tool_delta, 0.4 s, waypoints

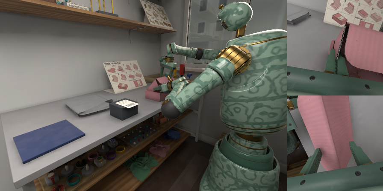R 165 178 1044, -17 97 18, -72 -24 65, 68. L 83 249 958, -71 30 63, 66 -2 75, 2. Base. Camera 338, -1 30 95, 100 2 0

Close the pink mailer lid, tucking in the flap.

R500508525528500500500 L499499502500499500498 B500500500
